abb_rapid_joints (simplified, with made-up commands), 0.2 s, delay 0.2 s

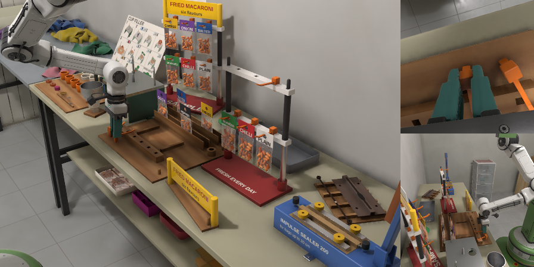R joints -120 57 126 103 -47 -75 -6, 479 224 47, -11 -1 -99, -7 100 0, 16. Torso joints 592. Base. Camera 41 -1386 882, 39 80 -46, 90 -44 -2
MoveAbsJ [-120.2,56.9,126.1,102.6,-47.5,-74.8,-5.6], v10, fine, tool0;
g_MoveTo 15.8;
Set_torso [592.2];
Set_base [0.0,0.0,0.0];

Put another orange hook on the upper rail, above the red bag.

MoveAbsJ [-119.1,61.0,123.4,111.0,-50.8,-79.6,-6.3], v300, fine, tool0;
g_MoveTo 0.0;
